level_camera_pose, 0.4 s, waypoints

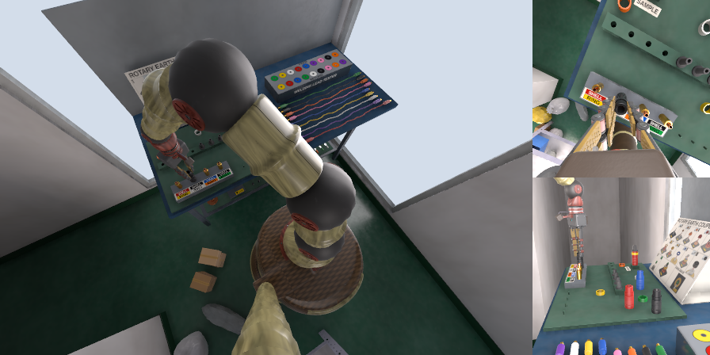R -325 754 369, -2 100 -1, 52 2 85, 23. Camera 1736, 0 91 42, 100 0 0
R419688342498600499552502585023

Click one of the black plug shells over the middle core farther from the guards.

R420694342498600500552501585014
